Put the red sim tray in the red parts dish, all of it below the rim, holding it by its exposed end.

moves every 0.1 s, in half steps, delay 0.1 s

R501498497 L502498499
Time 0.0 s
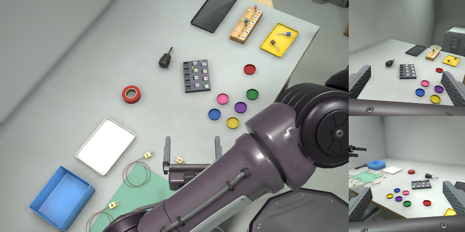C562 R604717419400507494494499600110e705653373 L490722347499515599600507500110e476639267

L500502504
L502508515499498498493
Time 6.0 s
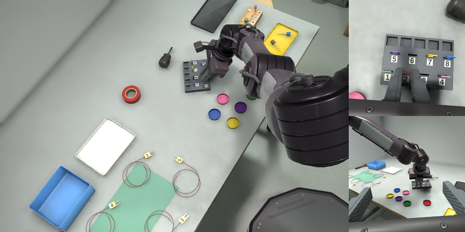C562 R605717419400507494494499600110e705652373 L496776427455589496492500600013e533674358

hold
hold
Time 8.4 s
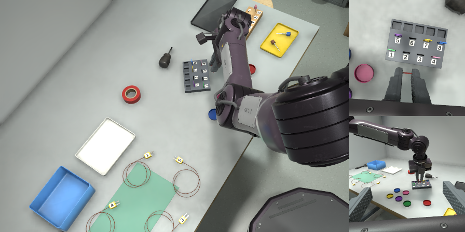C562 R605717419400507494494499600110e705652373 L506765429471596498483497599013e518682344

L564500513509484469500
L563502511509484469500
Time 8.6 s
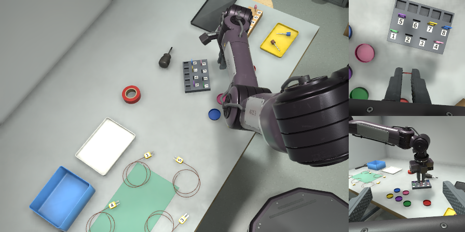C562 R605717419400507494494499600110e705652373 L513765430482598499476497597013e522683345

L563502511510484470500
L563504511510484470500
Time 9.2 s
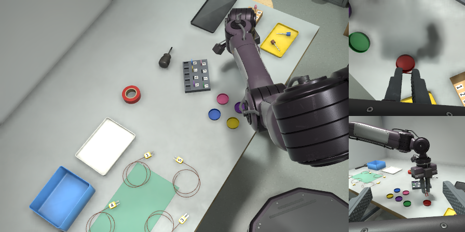C562 R605717419400507494494499600110e705652373 L533768435514599507459499591013e533685345

L509510499
L502504496
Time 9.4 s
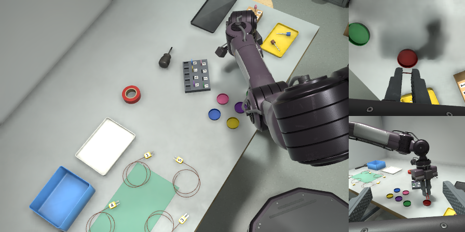C562 R605717419400507494494499600110e705652373 L536770435517598508457500590013e534684346

hold
hold
hold
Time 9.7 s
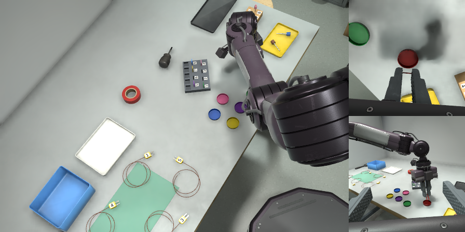C562 R605717419400507494494499600110e705652373 L536770435517598509457499590013e534684346

hold
L500496496
hold
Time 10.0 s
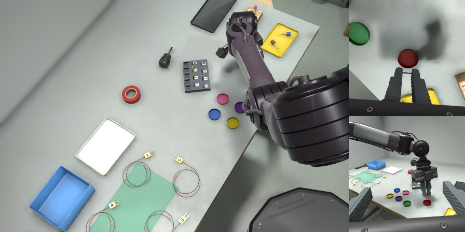C562 R605717419400507494494499600110e705652373 L536770435517598509457499590013e534684346

hold
hold
L497508499
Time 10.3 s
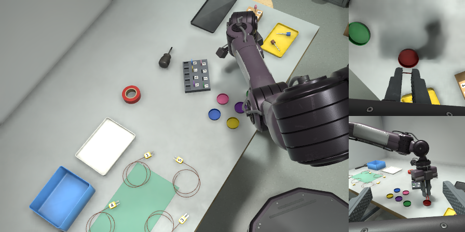C562 R605717419400507494494499600110e705652373 L536770435517598509457499590013e534684346

L498516501
L497520499
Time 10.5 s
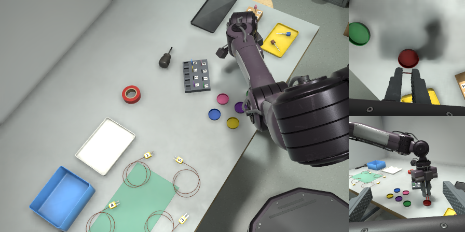C562 R605717419400507494494499600110e705652373 L536771435517598509457500590013e534684347

L499520498498500501500
L498516497
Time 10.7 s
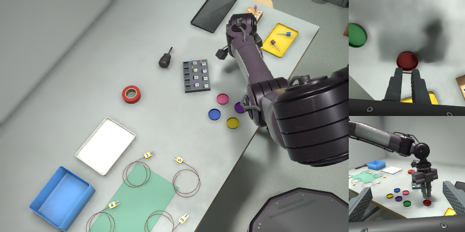C562 R605717419400507494494499600110e705652373 L536773435517598508457500590013e533683348

L500512496
L500510496
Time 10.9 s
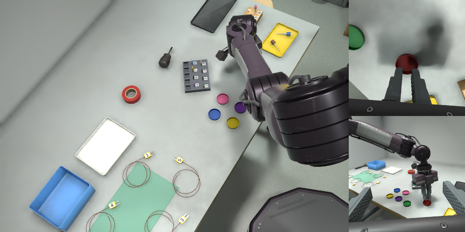C562 R605717419400507494494499600110e705652373 L536775436517598507457500590013e533681350

L500508496
hold
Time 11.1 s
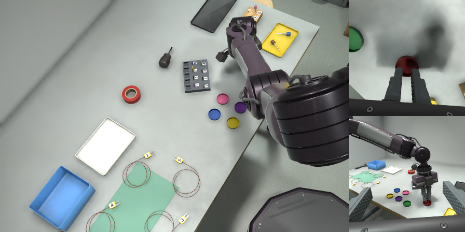C562 R605717419400507494494499600110e705652373 L536777436517598508457500590013e533680351

hold
hold
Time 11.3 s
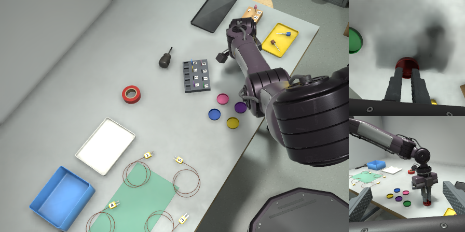C562 R605717419400507494494499600110e705652373 L536777436517598508457500590013e533680352

L500498496500500500511
hold
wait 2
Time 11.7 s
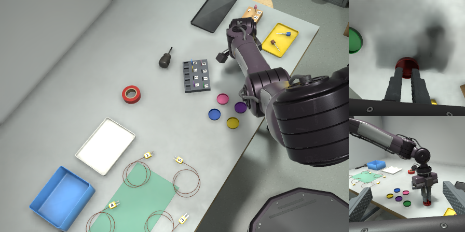C562 R605717419400507494494499600110e705652373 L536778435517598508457500590013e533680352

hold
hold
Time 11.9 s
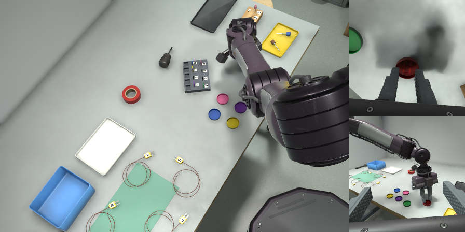C562 R605717419400507494494499600110e705652373 L536778435517598508457500590024e533680352

L499492498
L499482498499500503500
L500468496495500510503
